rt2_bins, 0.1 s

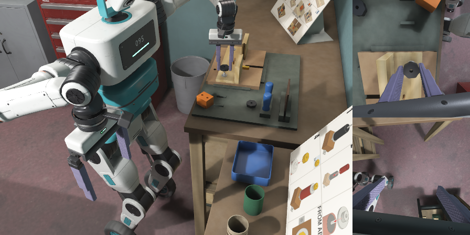R 346 -448 1101, 0 0 -100, 0 -100 0, 128. L 322 332 940, 0 0 -100, -94 -35 0, 37. Base. Camera 775 -795 1707, -41 64 -65, 87 48 -7

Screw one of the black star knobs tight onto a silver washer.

0 128 128 128 128 128 128 0 128 128 128 128 128 128 200 128 128 128
